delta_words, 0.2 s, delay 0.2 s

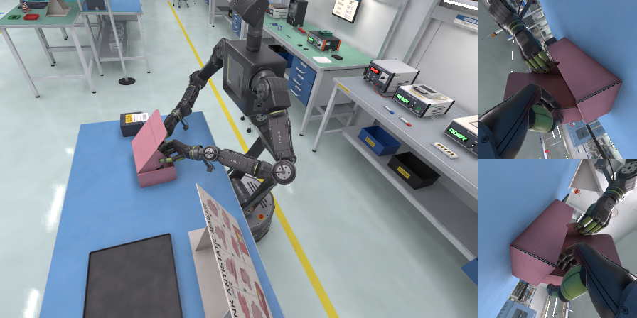R -361 758 958, -90 22 -39, 39 -3 -92, 40, tips 14 19 125, 21 74 125, 4 74 125, -12 74 121, -28 76 109. L -270 730 767, -87 24 -43, 44 1 -90, 0, tips 14 -42 124, 20 -54 125, 3 -53 125, -13 -56 120, -28 -52 109. Base. Camera 855, 5 67 74, 100 -8 0

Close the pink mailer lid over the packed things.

R up 4 away 1 open 1t500500500i500500500m500500500r500500501l500500500 L down 2 away 1 tipaway 0t504474487i500516492m501507498r500500500l502502500 B500500500
